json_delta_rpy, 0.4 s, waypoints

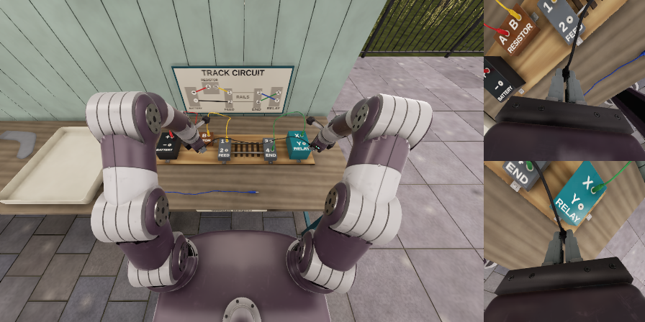R 530 -324 192, 41 1 -91, 74 -59 32, 11. L 512 186 192, 30 -11 -95, -77 -62 -17, 11. Base. Camera 16 0 779, 59 0 -81, 1 -100 0

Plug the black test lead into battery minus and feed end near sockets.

{"right": {"position": {"x": 22.5, "y": 116.2, "z": 3.3}, "rotation": {"roll": 23.9, "pitch": -8.3, "yaw": -5.4}, "grip": 0.00}, "left": {"position": {"x": 8.9, "y": 85.2, "z": 2.6}, "rotation": {"roll": -16.6, "pitch": -8.0, "yaw": 19.6}, "grip": 0.00}}
